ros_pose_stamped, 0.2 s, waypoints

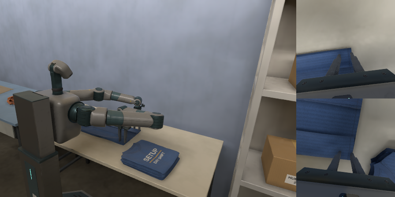R 426 -234 825, 0 0 -100, 9 -100 0, 38. L 654 -212 834, 0 0 -100, 11 -99 0, 39. Base. Camera -666 -1124 1664, 81 49 -32, 53 -84 5
right_pose: {position: {x: 0.4262, y: -0.2336, z: 0.8247}, orientation: {x: -0.999, y: -0.045, z: 0.002, w: 0.002}}
right_gripper: {position: 0.0381}
left_pose: {position: {x: 0.6538, y: -0.2122, z: 0.8344}, orientation: {x: -0.998, y: -0.056, z: 0.001, w: 0.001}}
left_gripper: {position: 0.0391}
base: {forward: 0.0000, left: 0.0000, turn_left: 0.000}

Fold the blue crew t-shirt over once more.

right_pose: {position: {x: 0.4262, y: -0.2335, z: 0.8246}, orientation: {x: -0.999, y: -0.045, z: 0.002, w: 0.002}}
left_pose: {position: {x: 0.6542, y: -0.2133, z: 0.8281}, orientation: {x: -0.999, y: -0.048, z: -0.001, w: 0.001}}
base: {forward: 0.0003, left: 0.0000, turn_left: 0.000}
